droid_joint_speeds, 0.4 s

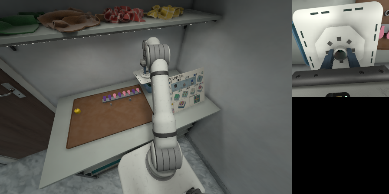R joints 18 45 65 0 71 -21, 695 -211 195, 0 0 -100, -4 100 0, 33. Torso joints 516. Base. Camera -4 117 706, 61 -28 -74, -41 -91 0

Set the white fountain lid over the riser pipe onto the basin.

[0.18, 0.33, -0.58, 0.00, 0.26, -0.21, 1.00, 0.000, 0.000, 0.000, 0.000]
